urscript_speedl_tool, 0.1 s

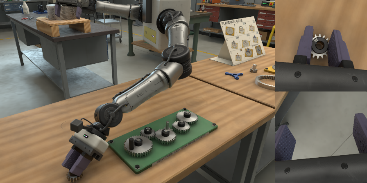R -351 138 1195, -13 89 -44, -99 -10 9, 94. L -182 456 477, -53 58 -62, -76 0 65, 26. Base. Camera 493, 0 43 90, 100 1 0

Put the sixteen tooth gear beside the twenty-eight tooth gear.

speedl(in_tool([0.000, 0.000, 0.000, 0.00, 0.00, 0.00]), a=5) # right
rq_move(0) # right
speedl(in_tool([0.079, -0.004, -0.061, 0.03, 0.00, -0.03]), a=5) # left
rq_move(216) # left
set_base([0.000, 0.000, 0.00])
